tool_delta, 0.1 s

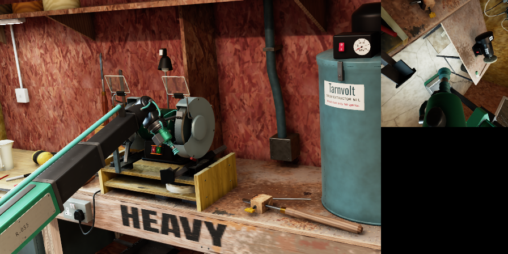R -93 523 1705, 51 79 -33, 45 -58 -68, 40. Camera 974, -2 25 97, 100 9 0

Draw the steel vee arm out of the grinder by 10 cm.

R500450481493501501500
